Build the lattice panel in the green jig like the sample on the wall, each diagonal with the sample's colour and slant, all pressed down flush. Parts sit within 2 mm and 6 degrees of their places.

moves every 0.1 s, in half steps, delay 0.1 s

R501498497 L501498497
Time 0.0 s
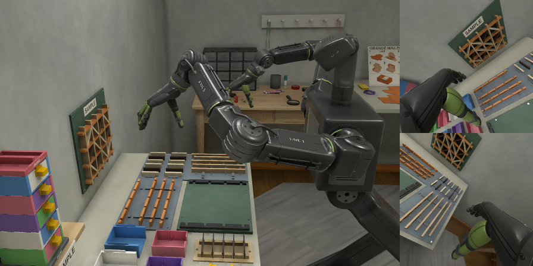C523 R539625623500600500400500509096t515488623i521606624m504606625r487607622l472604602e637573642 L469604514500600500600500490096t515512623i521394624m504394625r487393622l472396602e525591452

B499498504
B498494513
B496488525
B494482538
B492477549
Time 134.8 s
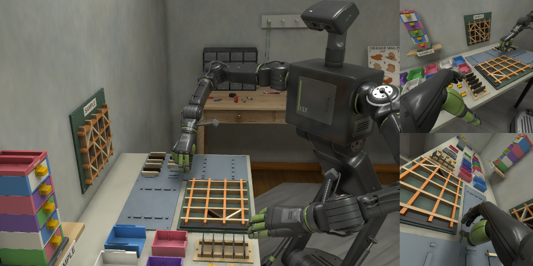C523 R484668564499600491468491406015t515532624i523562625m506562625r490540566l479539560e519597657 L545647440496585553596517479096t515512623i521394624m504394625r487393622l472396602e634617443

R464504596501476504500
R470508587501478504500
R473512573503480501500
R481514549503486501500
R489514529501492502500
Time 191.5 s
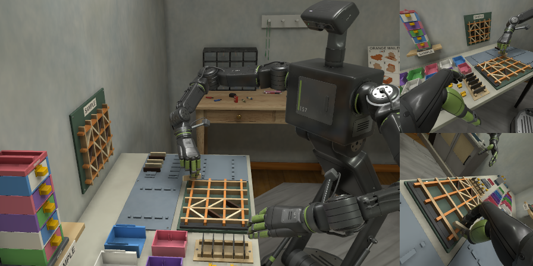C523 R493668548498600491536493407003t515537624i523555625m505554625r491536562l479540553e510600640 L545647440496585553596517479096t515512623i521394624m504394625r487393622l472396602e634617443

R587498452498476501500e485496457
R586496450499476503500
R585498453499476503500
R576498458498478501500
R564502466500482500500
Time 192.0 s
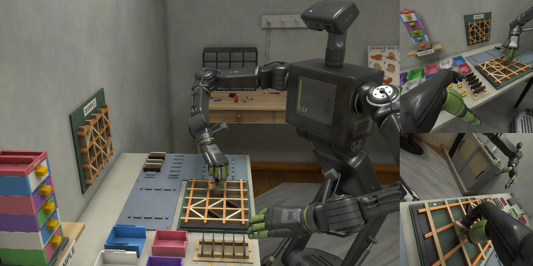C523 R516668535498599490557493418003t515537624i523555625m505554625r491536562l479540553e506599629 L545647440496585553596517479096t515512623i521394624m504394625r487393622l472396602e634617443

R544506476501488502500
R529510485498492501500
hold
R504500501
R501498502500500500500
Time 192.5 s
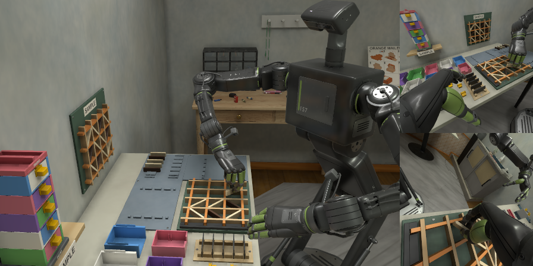C523 R527670528499599490566493425003t515537624i523555625m505554625r491536562l479540553e504601621 L545647439496585553596517479096t515512623i521394624m504394625r487393622l472396602e634617442

hold
hold
R501502502503498501500
R501508504503498503500
R501508504503498503500e499498490
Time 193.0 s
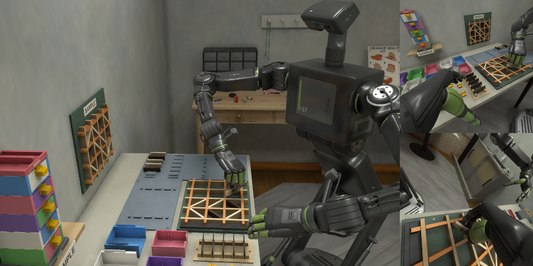C523 R527671528498600491567495426003t515537624i523555625m505554625r491536562l479540553e504601620 L545647440496585553596517479096t515512623i521394624m504394625r487393622l472396602e634617443

R501504504e499496490
R501502504
R504502505
R505500507
R504502505501500497500
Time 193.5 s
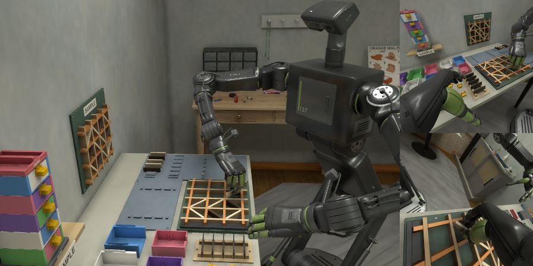C523 R528672529497600492567496426003t515537624i523555625m505554625r491536562l479540553e504601619 L545647440496585553596517479096t515512623i521394624m504394625r487393622l472396602e634617442

R501504502502500495500
R499508498504498494500
R497508499504500494500
R498510501505500496500
R501510502503500497500
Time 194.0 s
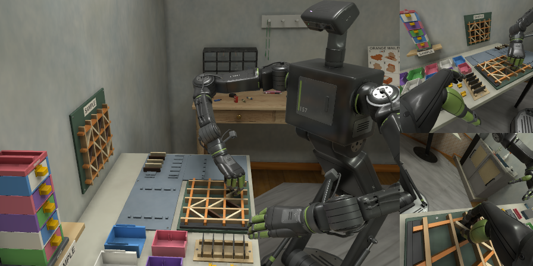C523 R528674529502600495567495426003t515537624i523555625m505554625r491536562l479540553e504603618 L545647439496585553596517479096t515512623i521394624m504394625r487393622l472396602e634617442

R501510502
R501508502
R501506502
hold
hold
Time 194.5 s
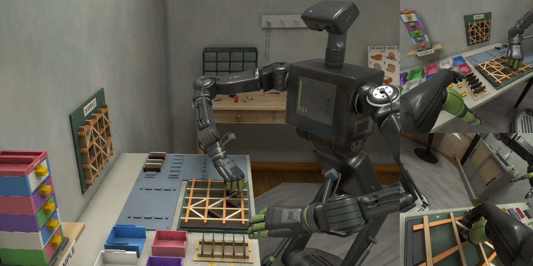C523 R528677529503600496567495426003t515537624i523555625m505554625r491536562l479540553e504604617 L545647440496585553596517479096t515512623i521394624m504394625r487393622l472396602e634617442

R501500502t501511496i499495498m500494497r500499501
R501498502t500502499i500499499m500498499r500500501
R501496502t500499500i500502500m500502500r500501500
R501494504t500497500i500504500m500504500r500501499
R501486504t500496500i500505500m500505500
R501478502
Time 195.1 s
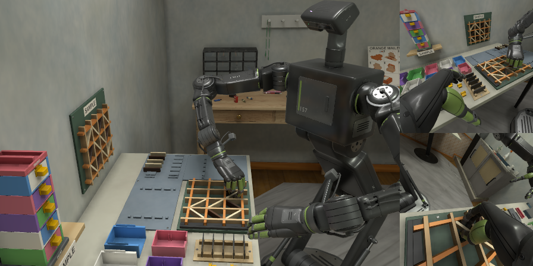C523 R528676529503600496567496426009t515534624i523558625m506557625r491536562l479540553e504604617 L545647440496585553596517479096t515512623i521394624m504394625r487393622l472396602e634617442

R501470502t500499500i500503500m500504500r500501501l500500501
R497466503r500502502l500500502
R482472515500506500500l500498503e500480517
R463480528500512500500r499502502l501498503
R440490545500518500500t500499500m501500500r499502502
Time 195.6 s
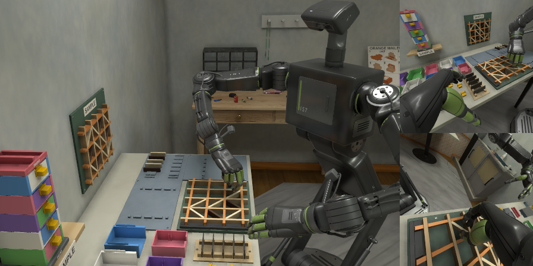C523 R525669531502600496565496424015t515532624i523562625m506562625r491538564l479539556e504600620 L545647439496585553596517479096t515512623i521394624m504394625r487393622l472396602e634617443

R423496557500522500500l500500502
R417498564497526499500r500501501
R415500564498526501500r500501501e516496558
R416500562500524500500l500501501e514490546
R415498560500526500500
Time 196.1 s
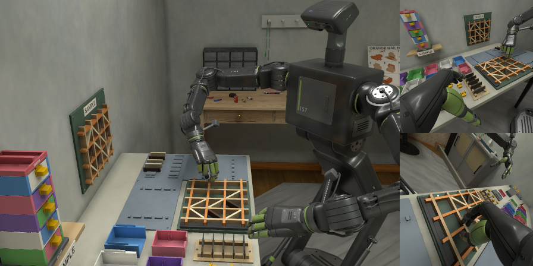C523 R503668546502600495547495412016t515531624i523562625m507562625r490540566l479538558e508599636 L545647440496585553596517479096t515512623i521394624m504394625r487393622l472396602e634617443

R416498562500526500500l500501501
R416498562500526500500
R416498562500526500500
R418498561500524500500
R416498562498524501500e506498511
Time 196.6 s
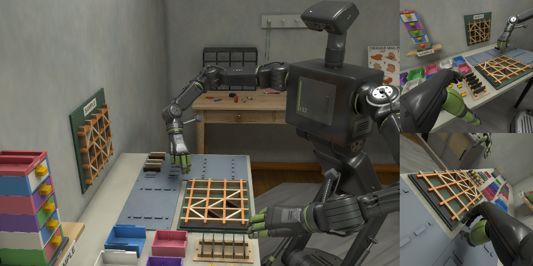C523 R480668563501600494524494403016t515531624i523562625m507562625r490540566l478539559e512600646 L545647440496585553596517479096t515512623i521394624m504394625r487393622l472396602e634617442

R415500560499526503500
R415502560501526502500
R419506559500524500500
R427508551500522500500
R441512544500520500500
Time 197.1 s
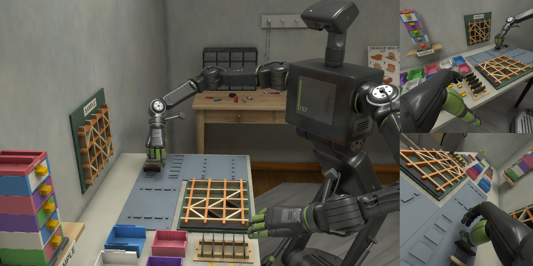C523 R456669579500600493501493400016t515531624i523562625m507562625r490540566l478539559e513601647 L545647440496585553596517479096t515512623i521394624m504394625r487393622l472396602e634617443

R460514531501514502500
R475512519501508502500
R490506508
R499500503
hold
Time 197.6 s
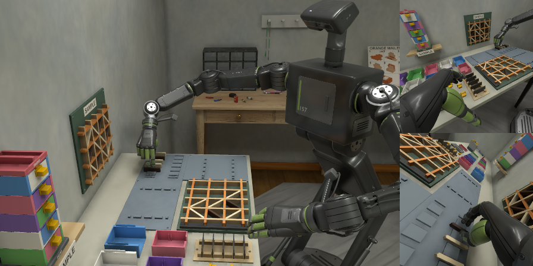C523 R448673585499600493492493401016t515531624i523562625m507562625r490540566l478539559e512604643 L545647440496585553596517479096t515512623i521394624m504394625r487393622l472396602e634617443

hold
R502506499
R504514499499500503500e499504496
R504518499e498504494
R503516501
R503512501
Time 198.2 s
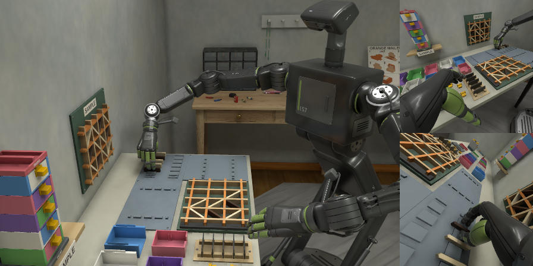C523 R448676585498600492492492401016t515531624i523562625m507562625r490540566l478539559e511605643 L545647440496585553596517479096t515512623i521394624m504394625r487393622l472396602e634617443

R503508501
hold
hold
hold
Rt500504500i500496500m500495500
hold
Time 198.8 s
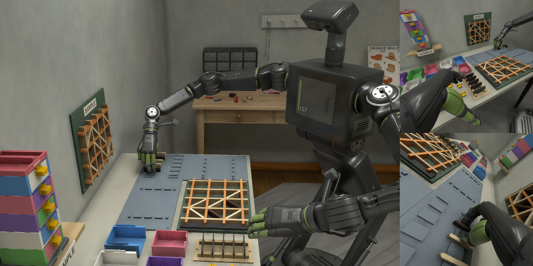C523 R448678585498600492492492401016t515531624i523562625m507562625r490540566l478539559e511606642 L545647440496585553596517479096t515512623i521394624m504394625r487393622l472396602e634617443

Rt500504500i500496500m500495500
Rt500504500i500496500m500495500
Rt500504500i500496500m500495500
Rt500499500i500495500m500500499
Rt500504499i500499500m499497499
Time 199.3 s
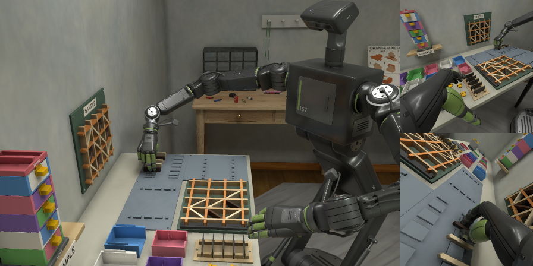C523 R448678585498600492492492401006t515535625i524556626m507556626r490540566l478539559e511606642 L545647440496585553596517479096t515512623i521394624m504394625r487393622l472396602e634617443

Rt501511496i499497498m499494497r500501498l500500499
Rt502518494i498494497m499492496r500500497l501500497
Rt502518494i498493497m499491496r500500497
Rr500500497l501501497
Rt502516494i499492497r500500497
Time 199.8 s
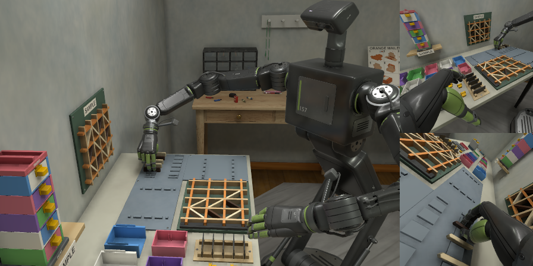C523 R448678585498600492492492401003t515537624i523556625m506555626r490540563l479539556e511606642 L545647440496585553596517479096t515512623i521394624m504394625r487393622l472396602e634617443

Rr500500497l500500498
Rm500491495r500500497l500500498
hold
Rr500498500l500501498
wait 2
Rr500498501
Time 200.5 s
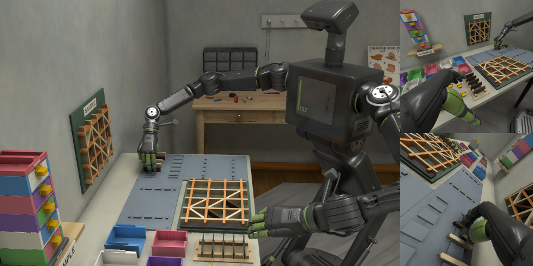C523 R448678585498600492492492401003t515537624i524555625m506555625r490537560l479541552e511606642 L545647440496585553596517479096t515512623i521394624m504394625r487393622l472396602e634617443

hold
Rr500499502
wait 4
R502488499
R502478499
R503468501
R504460499500502500500
R515460484500508500500
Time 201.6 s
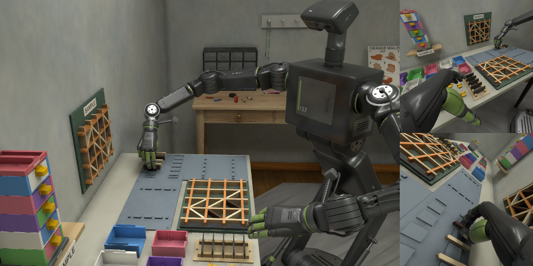C523 R448674585498600492492492401003t515537624i524555625m506555625r490537562l479541552e512604644 L545647440496585553596517479096t515512623i521394624m504394625r487393622l472396602e634617443

R532468465500514500500
R551482446503522501500
R563492433503528503500e507468519
R564496430501530502500e499466504
R559496439499528503500e494466494
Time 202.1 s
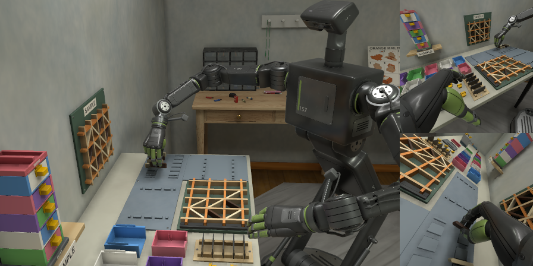C523 R458668574496600495476494403003t515537624i524555625m506555625r490537562l479541552e514597650 L545647440496585553596517479096t515512623i521394624m504394625r487393622l472396602e634617442

R556496442501524502500e488470485
R555498444500522500500e489490481 Le498502501
R551498446500522500500e490510483 Le498500501
R554500443501524502500e489528476 Le498500501
R561498434501530504500e484536461
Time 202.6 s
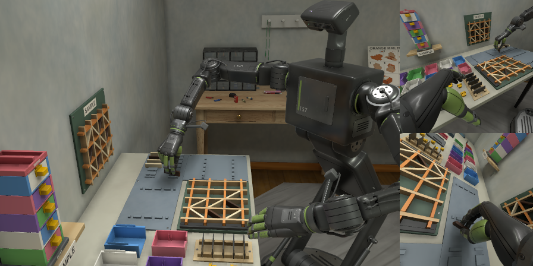C523 R472668558494600496455494411003t515537624i524555625m506555625r490537562l479541552e512593647 L545647440496585553596517479096t515512623i521394624m504394625r487393622l472396602e634617442

R567496425501534504500e477534440
R568496423501534504500e473528425
R566498428501532504500e474524416
R557496435499528503500
R546502452501522502500
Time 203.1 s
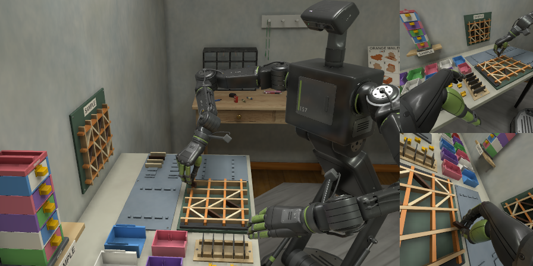C523 R490668538490600500432494427003t515537624i524555625m506555625r490537562l479541552e506601631 L545647440496585553596517479096t515512623i521394624m504394625r487393622l472396602e634617443

R532508470501514502500
R517510483500508500500
R507506495
hold
hold
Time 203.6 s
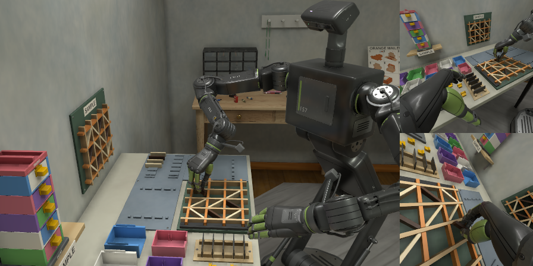C523 R497670530490599502423493436003t515537624i524555625m506555625r490537562l479541552e505605619 L545647439496585553596517479096t515512623i521394624m504394625r487393622l472396602e634617442

hold
hold
R499498504
hold
hold
hold
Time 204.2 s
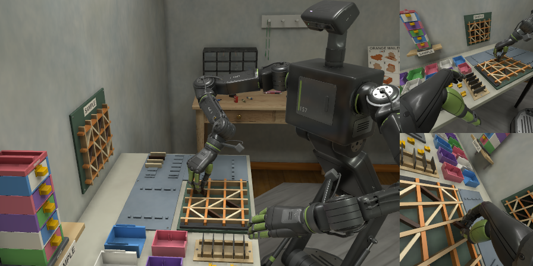C523 R497670530490600502424493436003t515537624i524555625m506555625r490537562l479541552e505605619 L545647440496585553596517479096t515512623i521394624m504394625r487393622l472396602e634617442

R501502502502500499500
R500506500507498495500
R498508501509498490500
R498506501507498491500
R500504500
R504500499500500500500
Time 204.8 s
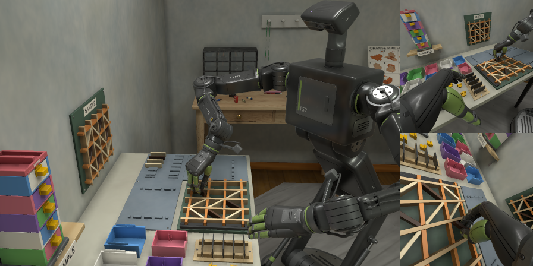C523 R497672530495600507424501435003t515537624i524555625m506555625r490537562l479541552e504605617 L545647439496585553596517479096t515512623i521394624m504394625r487393622l472396602e634617442

R506500498
hold
R503504501497500499500
R499506504495500498500
R498508505494500494500
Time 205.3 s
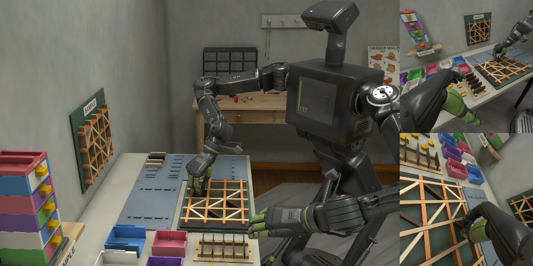C523 R498673529496600506424501435003t515537624i524555625m506555625r490537562l479541552e504605617 L545647440496585553596517479096t515512623i521394624m504394625r487393622l472396602e634617442

R498508505494500494500
R499510504
R499510504497500499500
R501510502497500499500
R501508502
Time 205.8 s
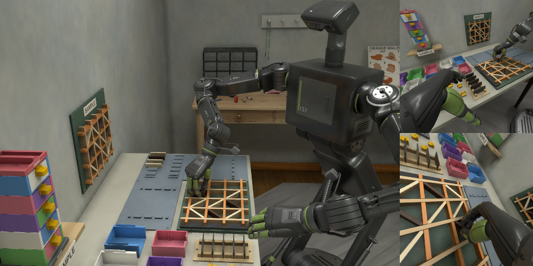C523 R497676530499600502424501435003t515537624i524555625m506555625r490537562l479541552e505607619 L545647440496585553596517479096t515512623i521394624m504394625r487393622l472396602e634617442

R501504502
hold
hold
Rt501508498i499496499m500496498r500499501
R501498502t500499500i500499500m500499500r500500501
R501496502t500498500i500502500m500502500r500501500
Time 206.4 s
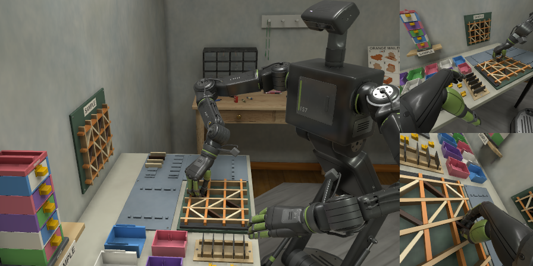C523 R497677530500600502424501435003t515537624i524555625m506555625r490536562l479541552e505608620 L545647440496585553596517479096t515512623i521394624m504394625r487393622l472396602e634617443

R501494502t500496500i500504500m500504500r500501499
R501486502t500497500i500505500m500505500e497488499
R501478502
R501470502i500503500m500503500r500500501l500499501
R499466504r500501501l500499503
